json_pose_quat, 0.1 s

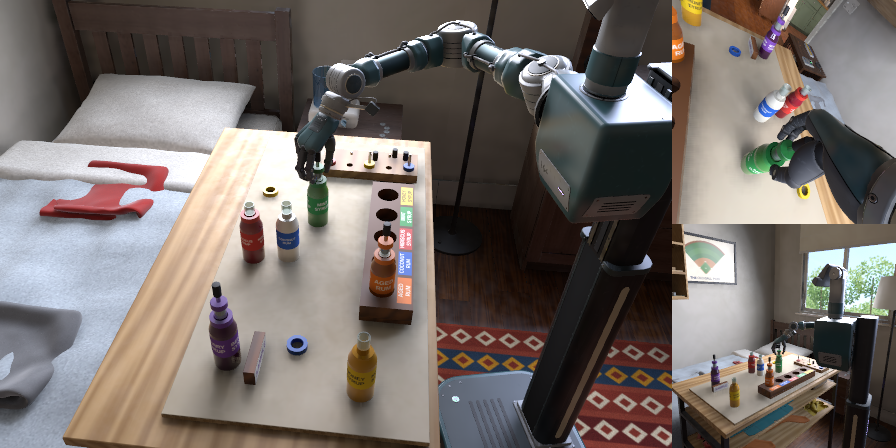R 517 -298 161, 0 0 -100, 78 63 0, 40, tips 15 19 125, 24 74 126, 6 74 126, -10 40 66, -22 39 59. Base. Camera 630 845 934, -11 -77 -63, -99 13 2
{"arm": {"position": [0.517, -0.298, 0.161], "rotation": [0.001, -0.430, -0.903, 0.000], "gripper": 0.040, "thumb": [0.015, 0.019, 0.125], "index": [0.024, 0.074, 0.126], "middle": [0.006, 0.074, 0.126], "ring": [-0.010, 0.040, 0.066], "little": [-0.022, 0.039, 0.059]}, "base": [0.000, 0.000, 0.000]}

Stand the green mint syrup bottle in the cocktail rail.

{"arm": {"position": [0.517, -0.299, 0.160], "rotation": [0.000, -0.430, -0.903, 0.000], "gripper": 0.021, "thumb": [0.015, 0.030, 0.125], "index": [0.024, 0.063, 0.126], "middle": [0.006, 0.063, 0.126], "little": [-0.021, 0.039, 0.059]}}
